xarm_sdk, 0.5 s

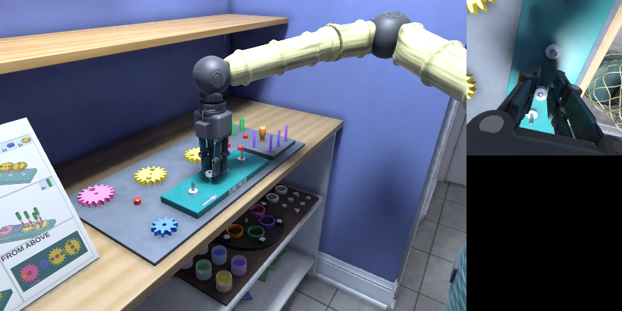R 744 -91 72, -1 0 -100, -100 -7 1, 21. Base. Camera 215 474 491, 57 -69 -45, -77 -64 0
arm.set_servo_cartesian([744.2, -91.1, 71.8, 179.7, 0.0, -85.8])
arm.set_gripper_position(157)
base.move(0.0, 0.0, 0.0)

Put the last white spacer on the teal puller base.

arm.set_servo_cartesian([744.9, -90.9, 60.1, 179.7, 0.0, -85.8])
arm.set_gripper_position(0)
